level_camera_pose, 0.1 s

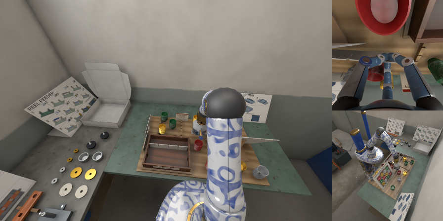R 213 677 496, 2 99 17, -79 -8 60, 0, tips 0 -6 146, 5 3 147, -9 5 146. Base. Camera 1566, 0 68 73, 100 0 0
R553669374502599517421492560000t500500500i500500500m500500500 B500500500

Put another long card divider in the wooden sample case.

R550659372502599516421492560040t500527479i465480464m535480467
